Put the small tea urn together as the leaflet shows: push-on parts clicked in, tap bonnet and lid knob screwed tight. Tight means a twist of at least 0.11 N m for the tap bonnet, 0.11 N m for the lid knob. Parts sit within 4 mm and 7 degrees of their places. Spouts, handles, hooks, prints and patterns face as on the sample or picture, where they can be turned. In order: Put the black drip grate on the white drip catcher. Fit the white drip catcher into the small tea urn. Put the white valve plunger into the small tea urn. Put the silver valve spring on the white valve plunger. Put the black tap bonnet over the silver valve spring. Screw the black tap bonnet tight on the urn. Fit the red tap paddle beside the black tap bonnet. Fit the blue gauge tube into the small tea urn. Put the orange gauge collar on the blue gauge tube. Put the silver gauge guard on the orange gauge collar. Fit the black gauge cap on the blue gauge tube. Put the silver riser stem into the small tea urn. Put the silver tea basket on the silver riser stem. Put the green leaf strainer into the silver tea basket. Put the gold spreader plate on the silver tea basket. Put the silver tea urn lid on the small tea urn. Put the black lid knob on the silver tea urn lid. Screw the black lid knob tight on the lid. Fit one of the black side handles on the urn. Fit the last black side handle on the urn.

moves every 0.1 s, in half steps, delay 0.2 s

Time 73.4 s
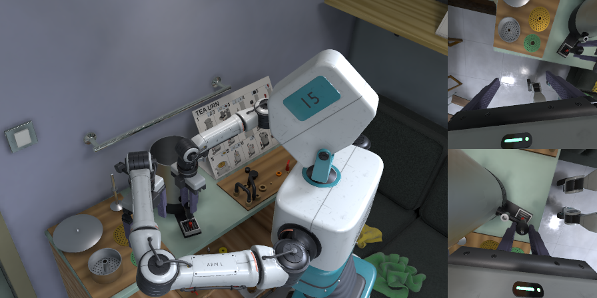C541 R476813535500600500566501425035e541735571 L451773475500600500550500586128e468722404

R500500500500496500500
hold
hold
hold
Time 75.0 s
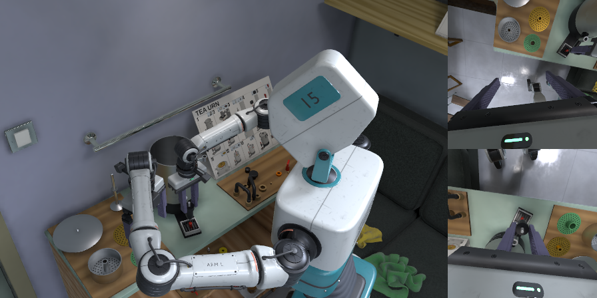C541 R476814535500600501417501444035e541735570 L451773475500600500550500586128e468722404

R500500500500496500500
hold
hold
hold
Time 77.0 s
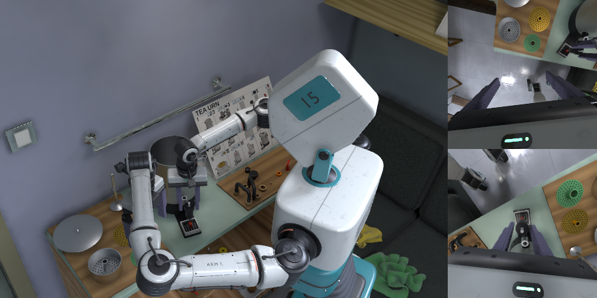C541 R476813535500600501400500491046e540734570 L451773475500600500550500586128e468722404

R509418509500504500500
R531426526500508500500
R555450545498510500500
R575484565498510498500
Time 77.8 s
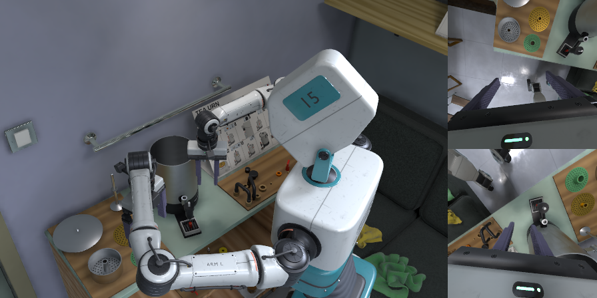C541 R494796551500600501400500501046e557724586 L451773475500600500550500586128e468722404

R594526577500508498500
R594526577500510498500
R594526577500510498500
R594524577500508498500
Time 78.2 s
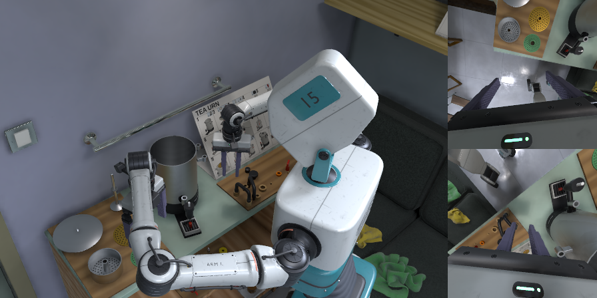C541 R515802568500600500400500508025e579728598 L451773475500600500550500586128e468722404

R594524577500508498500
R594526577500510498500
R594526577500510500500
R594524577500508500500
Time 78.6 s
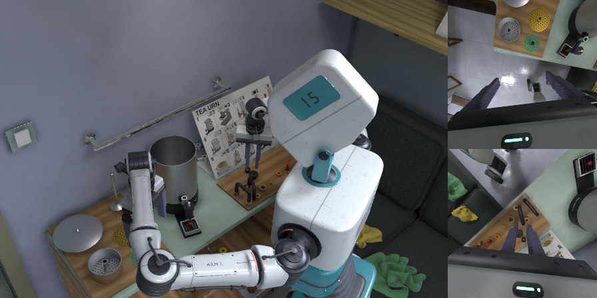C541 R535807585500600500401500515024e605732603 L451773475500600500550500586128e468722404

R592524577500508498500
R592524577500510498500
R590528575500510498500
R581542566502510498500
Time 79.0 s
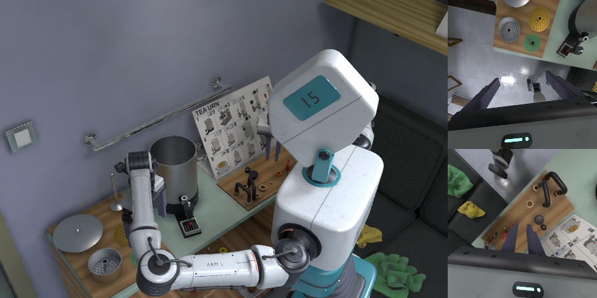C541 R556813602500600500402500522024e628735599 L451773475500600500550500586128e468722404

R564556554502508500500
R536552532500506500500
R513540512
R502522502
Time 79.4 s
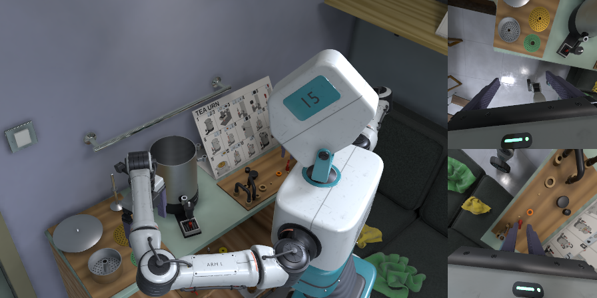C541 R572823615500600500404500528024e641736593 L451773475500600500550500586128e468722404

hold
hold
hold
hold
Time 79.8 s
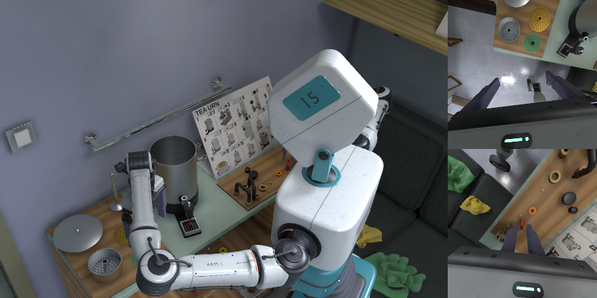C541 R573827616500600500404501529024e640737593 L451773475500600500550500586128e468722404

hold
hold
R500510496
R500520496502502500500
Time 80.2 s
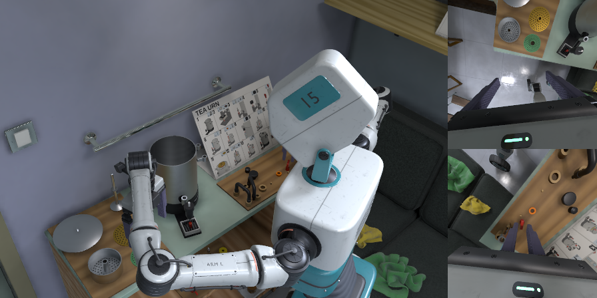C541 R573827616500600500404500529024e640737593 L451773475500600500550500586128e468722404

R500532498
R500540498
R500534500
R500520500
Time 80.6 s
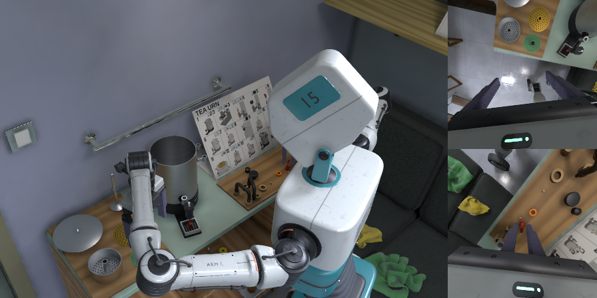C541 R573832615500600501405500530024e640737594 L451773475500600500550500586128e468722404

R500510500
hold
hold
R502500500500500500476
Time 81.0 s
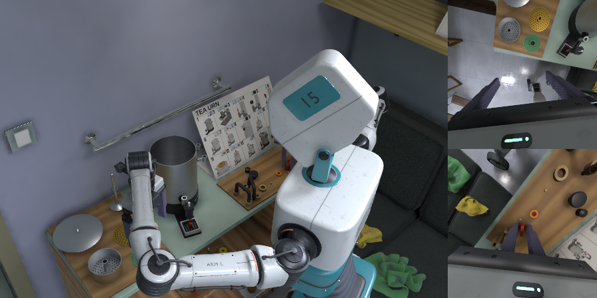C541 R573836615500600501405500530024e638738595 L451773475500600500550500586128e468722404

hold
R500500500
hold
hold
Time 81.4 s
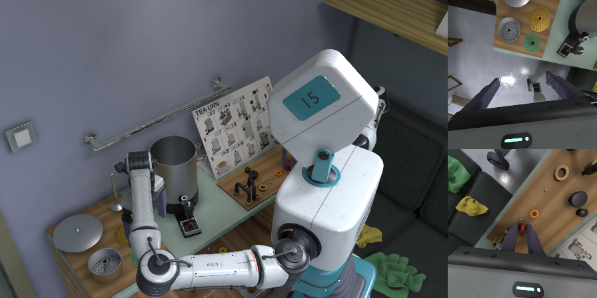C541 R573836615500600501405500530022e638738595 L451773475500600500550500586128e468722404

hold
hold
hold
R500488500
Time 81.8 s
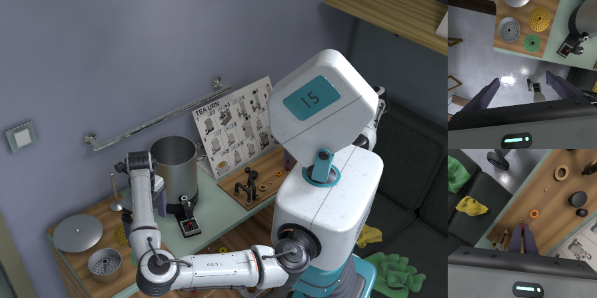C541 R573836615500600501405500530007e638738595 L451773475500600500550500586128e468722404

R498476498500494500500
R491468493500472500500
R478466483498448500500
R454460462498434500500
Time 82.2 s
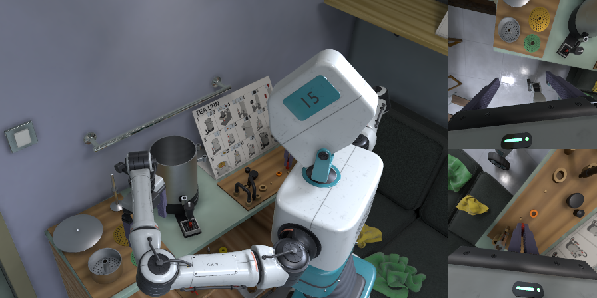C541 R572833615500600501403500526007e639737594 L451773475500600500550500586128e468722404

R432454444500428500500
R419452432500434500500e443492523 Le502500500
R414456429498444500500
R410456427500452500500
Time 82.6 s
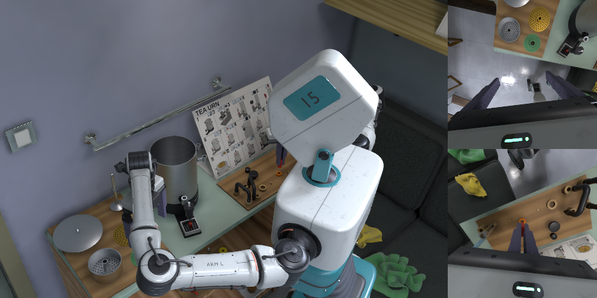C541 R561824605500600501403500476007e635737596 L451773475500600500550500586128e468722404

R410464423498458500500
R410466425498462500500
R410466425498464500500
R410466425500466502500
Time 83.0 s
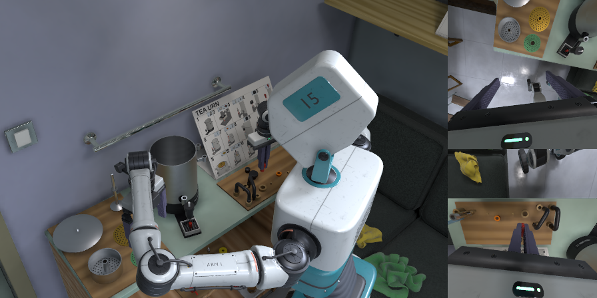C541 R542815589501600500417501444007e617734602 L451773475500600500550500586128e468722404

R410466427500468502500
R410468425500468502500
R410468425498468500500
R408470425498466500500e395478466
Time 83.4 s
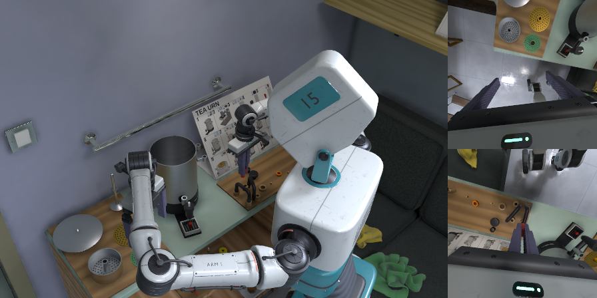C541 R522807573501600500435501424007e593731602 L451773475500600500550500586128e468722404

R408470425500464502500
R408472425500458502500
R408474425500454502500
R408478423500446502500
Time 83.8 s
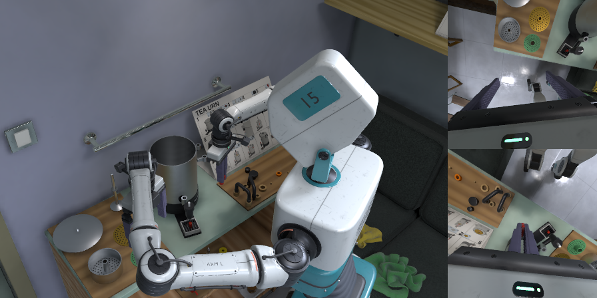C541 R502800556501600500458501409007e569727594 L451773475500600500550500586128e468722404

R410484425500438502500
R423494437500428502500
R441506453500424502500
R467514474500442502500
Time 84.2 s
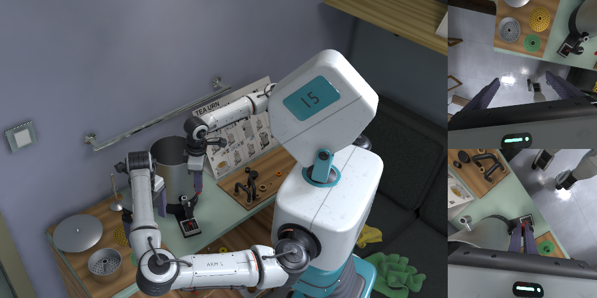C541 R482796540501600500500500400007e548726579 L451773475500600500550500586128e468722404

R487516490498466502500
R496512500498484502500
hold
hold
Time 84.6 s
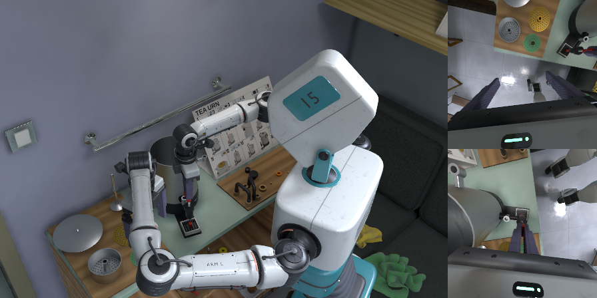C541 R476799534501600500537499407007e541728571 L451773475500600500550500586128e468722404

hold
hold
hold
hold
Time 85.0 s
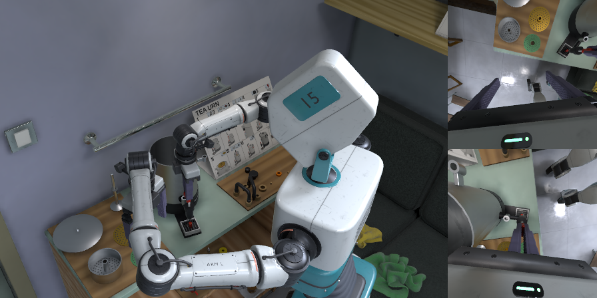C541 R476799534500600500538499407007e541729571 L451773475500600500550500586128e468722404

R502504502
R504510504500502500500
R502512504
R500510502
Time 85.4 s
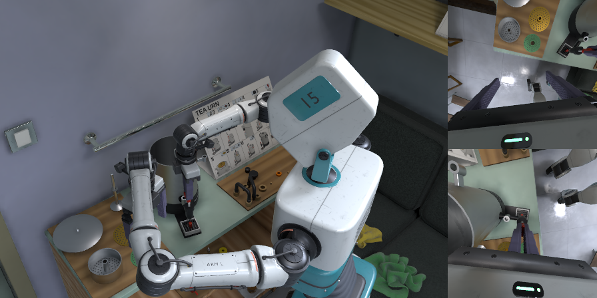C541 R476800535500600500537500407007e541729571 L451773475500600500550500586128e468722404

R500510500
R500508498
R500504500
hold
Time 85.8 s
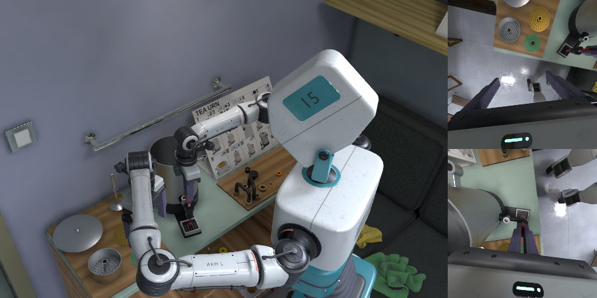C541 R476802535500600500537500407007e542730572 L451773475500600500550500586128e468722404

hold
hold
R500508500
R500516500
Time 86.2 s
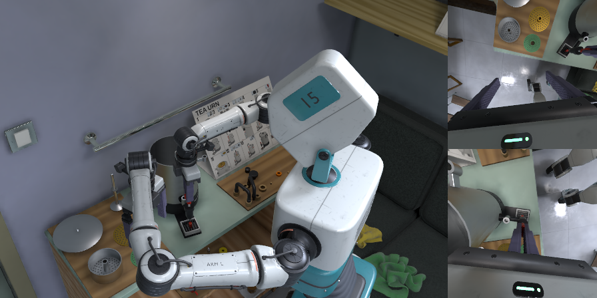C541 R476802535500600500537500407007e542730571 L451773475500600500550500586128e468722404

R500518500
R500518500
R502524500
R502528502
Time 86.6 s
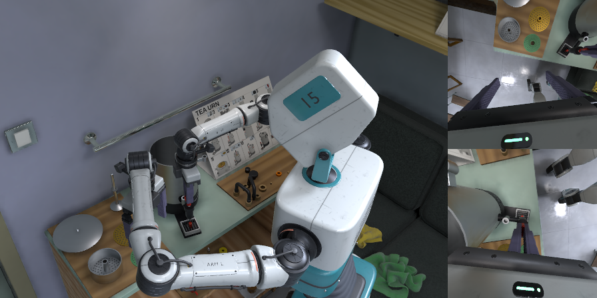C541 R476804535500600499537499407007e541731571 L451773475500600500550500586128e468722404

R502528502
hold
hold
R502520502
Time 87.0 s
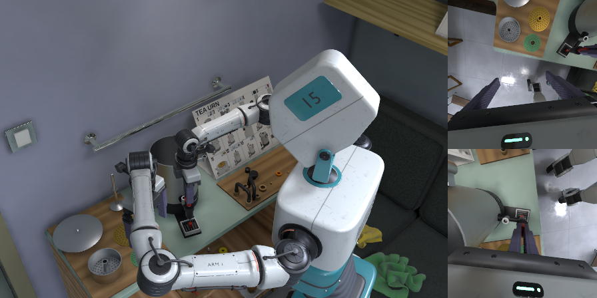C541 R476805535500600499537500407007e541732571 L451773475500600500550500586128e468722404

R502512502
R502504502
R502496502
R502494502
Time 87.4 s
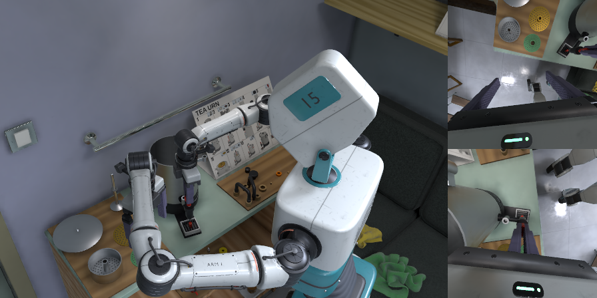C541 R476805535500600499537499407007e541732572 L451773475500600500550500586128e468722404

R500496500
hold
hold
R500500500502500500511
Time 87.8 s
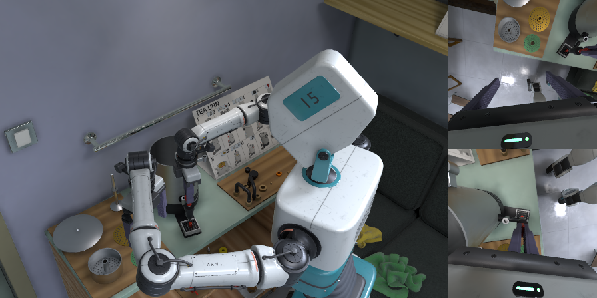C541 R476804535500600499537499407007e542731572 L451773475500600500550500586128e468722404

hold
hold
hold
hold
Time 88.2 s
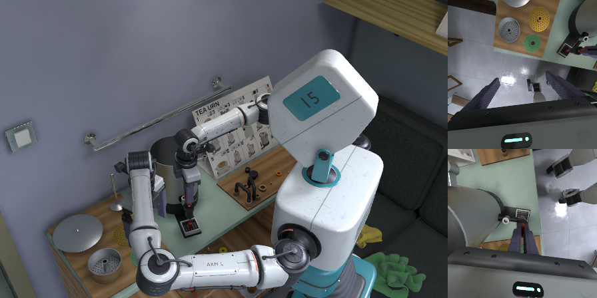C541 R476804535500600500537500407007e541731571 L451773475500600500550500586128e468722404

hold
R500500500
hold
hold
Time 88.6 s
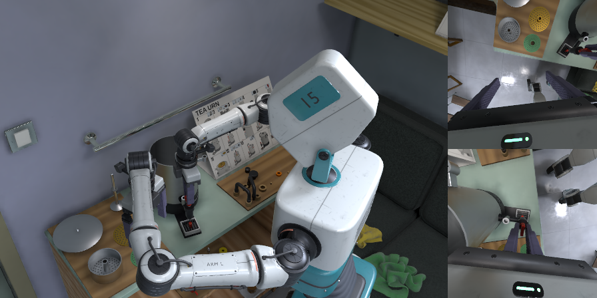C541 R476804535500600500537500407018e541731571 L451773475500600500550500586128e468722404

R500484500
R500468500500498500500
R502462502500490500500
R505462507500478500500
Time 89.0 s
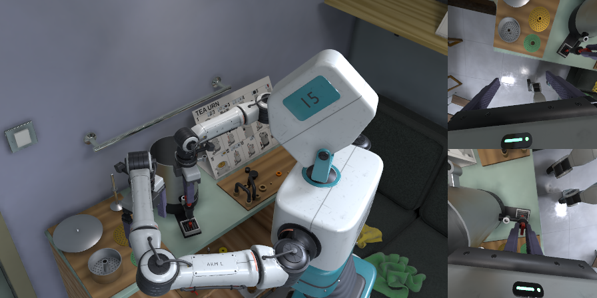C541 R476801535500600500537500407018e541730571 L451773475500600500550500586128e468722404

R521464525498454500500
R541468547498432498500
R562478572500430498500
R575488585500438500500
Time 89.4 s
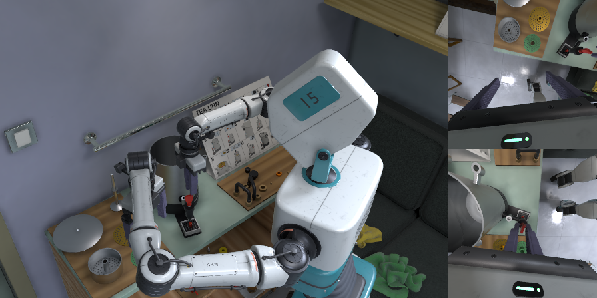C541 R479793539500600500560500420018e544727574 L451773475500600500550500586128e468722404

R580496592500446500500
R582502592500452498510e591500561
R582506590500450498500
R580506588500444498500
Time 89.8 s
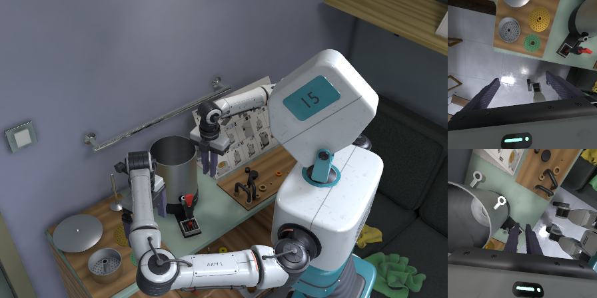C541 R495791558499600500589501454018e560726589 L451773475500600500550500586128e468722404

R582506586500440498500
R585506584500438498500
R585508581500440498500
R582508574500444498500
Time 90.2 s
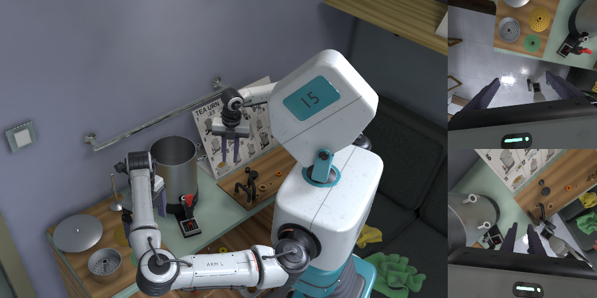C541 R514792577500600500600500495028e582728599 L451773475500600500550500586128e468722404

R580506570500464498500
R583504568500486498500
R589506569500496498500
R595506570
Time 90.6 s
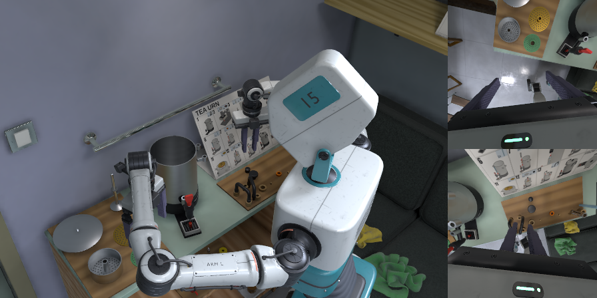C541 R532794593500600500596500528028e604731603 L451773475500600500550500586128e468722404

R599506568
R601506566
R601508566
R601510564
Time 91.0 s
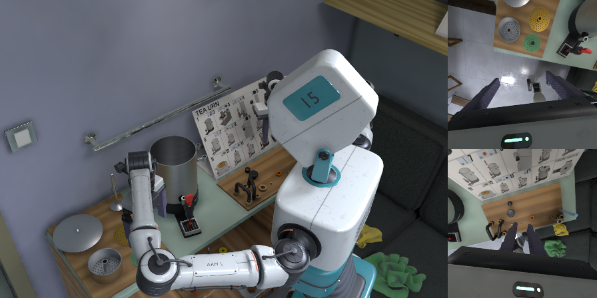C541 R553795608500600500596500529028e625734600 L451773475500600500550500586128e468722404

R601512562
R600518560
R594528557e550512470 Le500498500
R581536550
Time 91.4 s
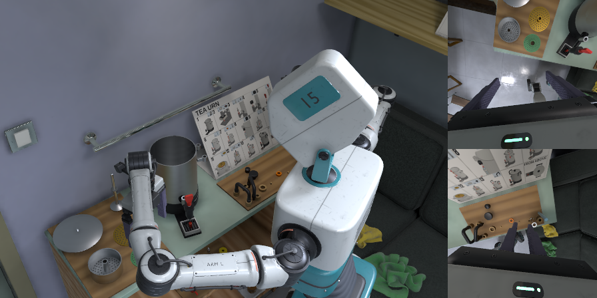C541 R575797622500600500596500529028e642735593 L451773475500600500550500586128e468722404

R549538532
R519536512
R502520502
R500506500
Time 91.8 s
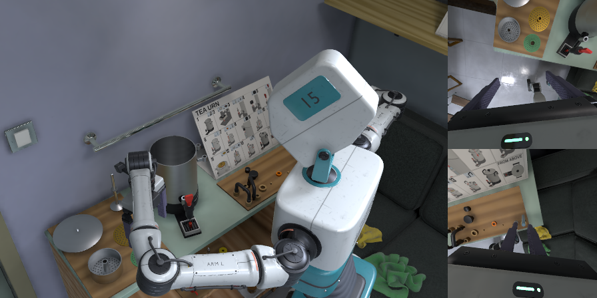C541 R590805631500600499596500529028e650737587 L451773475500600500550500586128e469722404

hold
hold
hold
hold
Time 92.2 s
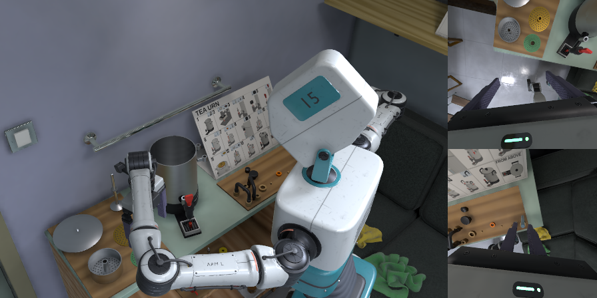C541 R590807631501600500596499529028e650737587 L451773475500600500550500586128e468722404

hold
R500512500
R502526500500500502500
R502544500
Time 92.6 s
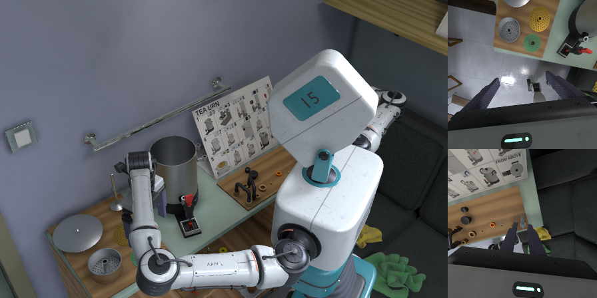C541 R590807631501600500596499529028e650737587 L451773475500600500550500586128e468722404

R502558500
R500562500
R500556500
R500542500
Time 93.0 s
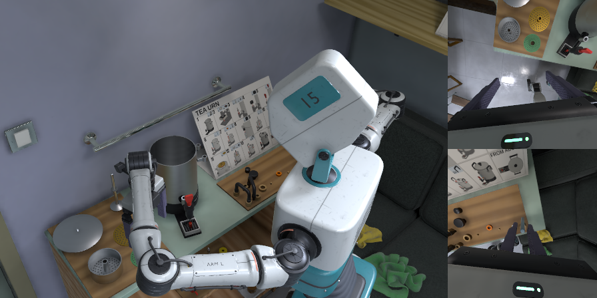C541 R590818631500600500596500529028e650737587 L451773475500600500550500586128e468722404

R500526500
R500512500
hold
hold
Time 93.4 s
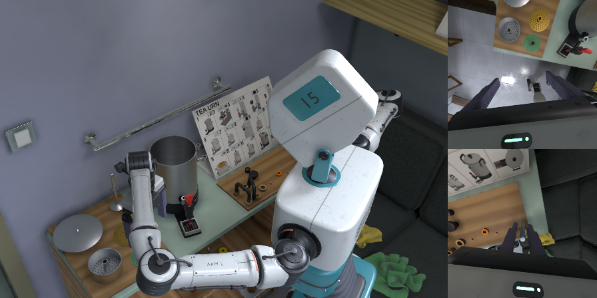C541 R590826631500600500596500529028e648737589 L451773475500600500550500586128e468722404

R500498500500502500472
hold
R500500500500500500500
hold
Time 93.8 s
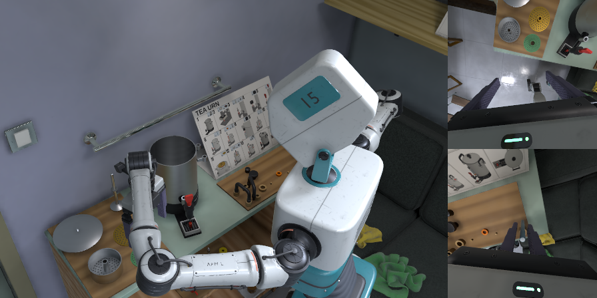C541 R590826631500600500596500528028e648737589 L451773475500600500550500586128e468722404

hold
hold
hold
hold
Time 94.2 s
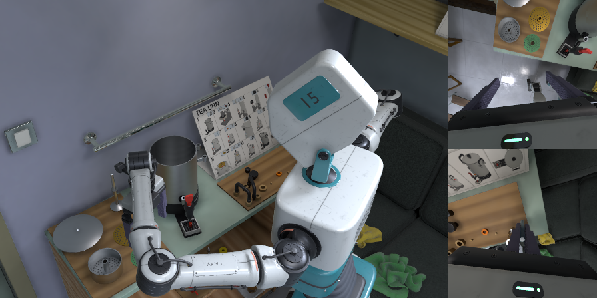C541 R590826631500600500596500528011e648736589 L451773475500600500550500586128e468722404

R500484500
R500464500
R498438500
R495418495e507506491
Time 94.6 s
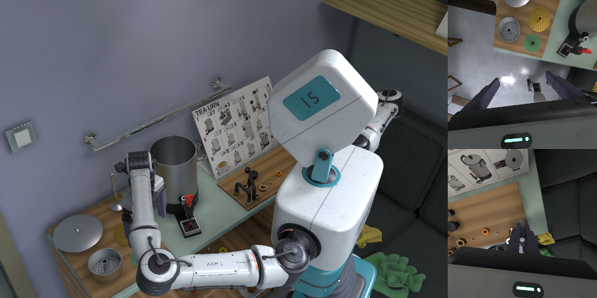C541 R590823631500600500596500528011e649736588 L451773475500600500550500586128e468722404

R484402484500498500500
R471398472
R451410454498498498500
R435428438498496498500
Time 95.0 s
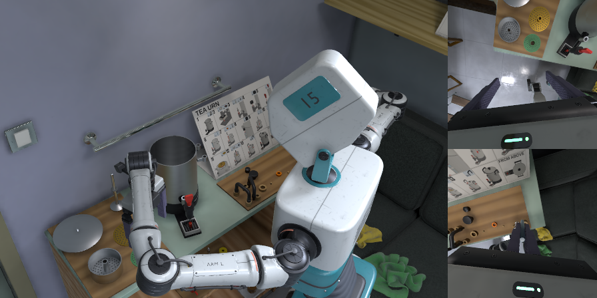C541 R588804629499600501596501529011e651737587 L451773475500600500550500586128e469722404

R422450426
R417468422
R415482417498498500500
R413492417
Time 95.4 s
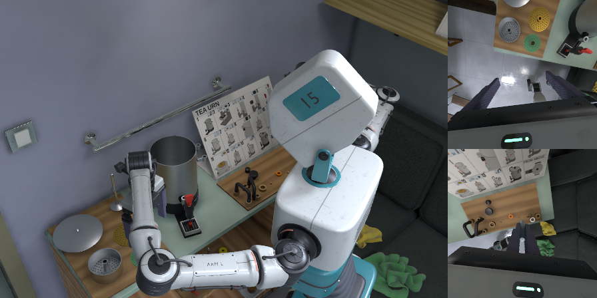C541 R573790615500600501595499531011e645736591 L451773475500600500550500586128e469722404

R411498419498498502500e426486528
R411500421500498502500e418480527
R408500423500498502500
R406500426
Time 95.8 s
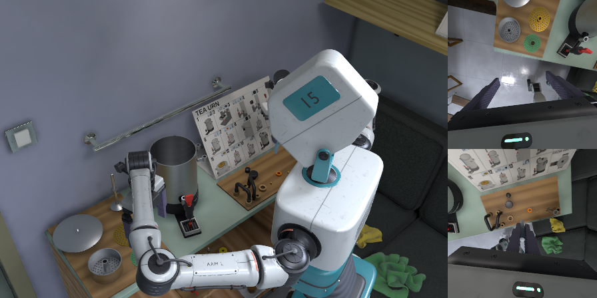C541 R554788597501600500595499532011e630733598 L451773475500600500550500586128e469722404

R402500428498498502500
R401500432
R399500434500498502500
R399500436e385484482
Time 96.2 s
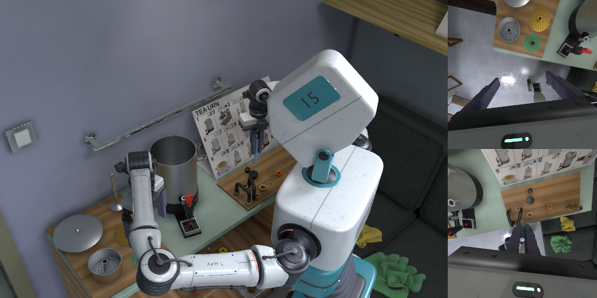C541 R533788581501600500594499534011e607729602 L451773475500600500550500586128e469722404

R396498439500498502500
R394498443
R394500445500498502500
R391502447500498502500
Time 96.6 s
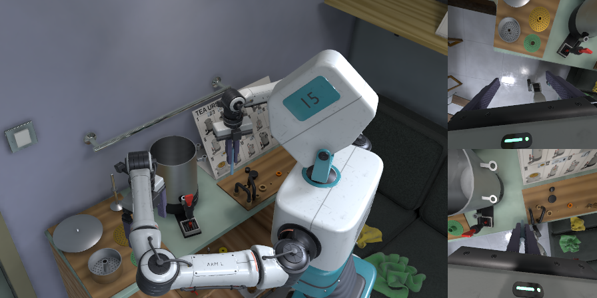C541 R510788567501600500594499535011e581727599 L451773475500600500550500586128e469722404

R391506449500498502500
R393510449
R401520454502498502500
R412528459502496502500
